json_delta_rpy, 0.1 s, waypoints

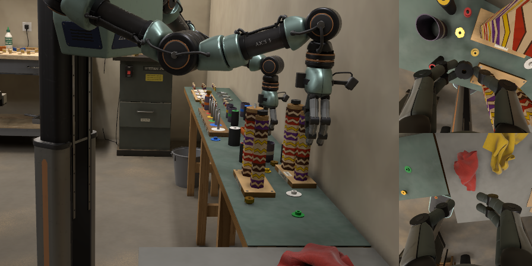R 676 -192 325, 0 0 -100, 40 -92 0, 40, tips 0 -29 145, 12 28 147, -12 28 147. L 388 516 150, -2 0 -100, 71 -70 -1, 25, tips 0 21 145, 12 -22 146, -12 -21 146. Base. Camera 867 -1318 594, -36 90 -24, 92 38 5

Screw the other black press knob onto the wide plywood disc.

{"right": {"position": {"x": -0.2, "y": -0.4, "z": 0.2}, "grip": 0.33, "thumb": {"thumb_x": 0.0, "thumb_y": 0.4, "thumb_z": 0.2}, "index": {"index_x": 0.0, "index_y": -0.3, "index_z": 0.2}, "middle": {"middle_x": 0.0, "middle_y": 0.4, "middle_z": -0.6}}, "left": {"position": {"x": 9.1, "y": -31.6, "z": 66.1}, "rotation": {"roll": -0.3, "pitch": -0.7, "yaw": 0.1}, "grip": 0.08, "thumb": {"thumb_x": 0.0, "thumb_y": -11.0, "thumb_z": -4.0}, "index": {"index_x": 0.0, "index_y": 9.2, "index_z": -2.3}, "middle": {"middle_x": 0.0, "middle_y": 9.3, "middle_z": -3.0}}, "base": {"forward": 0.3, "left": -0.6, "turn_left": 0.0}}
